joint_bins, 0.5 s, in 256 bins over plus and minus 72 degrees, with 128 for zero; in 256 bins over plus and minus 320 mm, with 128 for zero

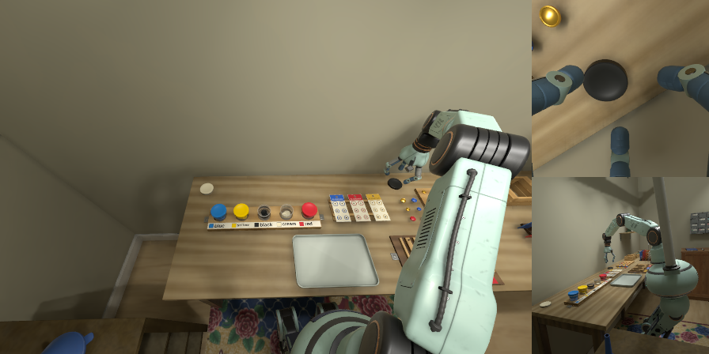R joints 39 57 55 6 62 -57, 501 -416 89, 0 1 -100, 96 27 0, 67, tips 0 -42 147, 36 21 146, -36 21 146. Torso joints 272. Base. Camera 47 201 734, 61 -7 -79, -12 -99 0

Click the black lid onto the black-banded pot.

130 141 115 128 128 127 121 128 128 128 128 128 128 128 128 128 128 128 128 128
